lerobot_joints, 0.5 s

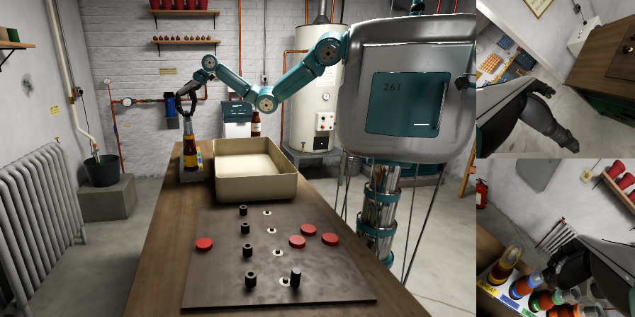R joints -17 44 85 88 35 -89 -7, 117 -778 258, 4 0 -100, 52 -86 2, 13, tips 15 29 124, 24 58 126, 6 56 125. L joints 65 38 -67 125 38 -97 73, 436 129 260, 0 0 -100, -100 0 0, 96, tips 15 12 123, 21 -106 124, 4 -106 125. Torso joints 472. Base. Camera 1066 -166 453, -87 -35 -34, -37 93 -1
{"right_j1.pos": -17.1, "right_j2.pos": 43.7, "right_j3.pos": 85.4, "right_j4.pos": 87.7, "right_j5.pos": 35.5, "right_j6.pos": -89.2, "right_j7.pos": -6.9, "right_grip.pos": 14, "right_thumb_x.pos": 14.8, "right_thumb_y.pos": 29.2, "right_thumb_z.pos": 124.5, "right_index_x.pos": 23.9, "right_index_y.pos": 58.0, "right_index_z.pos": 125.7, "right_middle_x.pos": 6.2, "right_middle_y.pos": 56.5, "right_middle_z.pos": 125.2, "left_j1.pos": 64.5, "left_j2.pos": 38.2, "left_j3.pos": -67.5, "left_j4.pos": 125.5, "left_j5.pos": 38.2, "left_j6.pos": -97.3, "left_j7.pos": 73.3, "left_grip.pos": 100, "left_thumb_x.pos": 15.2, "left_thumb_y.pos": 12.0, "left_thumb_z.pos": 123.1, "left_index_x.pos": 21.2, "left_index_y.pos": -105.7, "left_index_z.pos": 124.2, "left_middle_x.pos": 4.1, "left_middle_y.pos": -106.2, "left_middle_z.pos": 125.3, "t1.pos": 472.3, "forward.pos": 0.0, "left.pos": 0.0, "turn_left.pos": 0.0}

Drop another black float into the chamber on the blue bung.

{"right_j1.pos": -17.0, "right_j2.pos": 44.3, "right_j3.pos": 85.4, "right_j4.pos": 89.5, "right_j5.pos": 35.5, "right_j6.pos": -91.2, "right_j7.pos": -5.5, "right_grip.pos": 31, "right_thumb_x.pos": 14.8, "right_thumb_y.pos": 20.7, "right_thumb_z.pos": 124.5, "right_index_x.pos": 23.4, "right_index_y.pos": 70.2, "right_index_z.pos": 125.8, "right_middle_x.pos": 6.2, "right_middle_y.pos": 70.2, "right_middle_z.pos": 125.2, "left_j1.pos": 64.5, "left_j2.pos": 38.3, "left_j3.pos": -67.5, "left_j4.pos": 125.5, "left_j5.pos": 38.2, "left_j6.pos": -97.3, "left_j7.pos": 73.2, "left_grip.pos": 100, "left_thumb_x.pos": 15.2, "left_thumb_y.pos": 12.0, "left_thumb_z.pos": 123.1, "left_index_x.pos": 21.2, "left_index_y.pos": -105.7, "left_index_z.pos": 124.2, "left_middle_x.pos": 4.1, "left_middle_y.pos": -106.2, "left_middle_z.pos": 125.3, "t1.pos": 472.3, "forward.pos": 0.0, "left.pos": 0.1, "turn_left.pos": 0.0}
